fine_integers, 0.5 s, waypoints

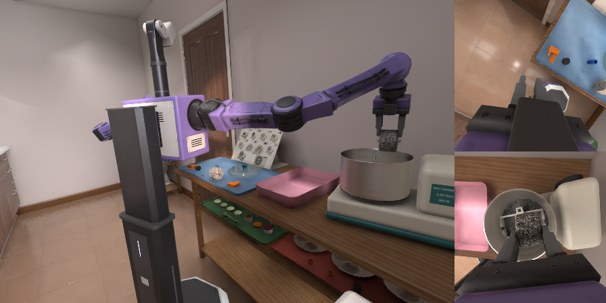R 298 -807 321, 28 -2 -96, -13 -99 -1, 48. L 427 460 294, 35 0 -94, 0 -100 0, 20. Base. Camera -638 -767 463, 81 54 -22, 54 -84 -7
29808,-80700,32091,30980,-2029,4500,4775,42691,45953,29434,30907,-70,5506,1967,0,0,0

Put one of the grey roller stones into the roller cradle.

29423,-82149,25184,30846,-1988,4545,3775,42650,46095,29382,30902,-61,5495,1967,0,3,3
